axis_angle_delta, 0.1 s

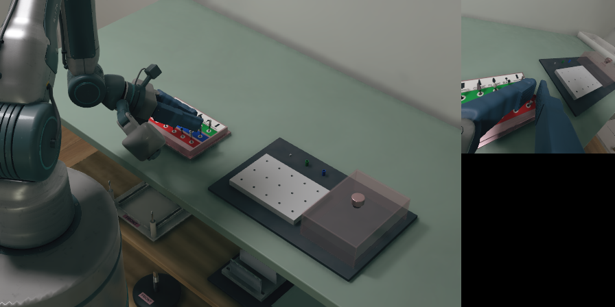R 486 22 78, 64 -58 -50, -64 -76 6, 6. Camera -487 -834 1081, 60 47 -64, 62 -78 1

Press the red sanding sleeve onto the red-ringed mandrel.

position: 0.0 0.0 -0.6; rotation: 0.69 0.72 0.11 0.1; gripper: 0.0
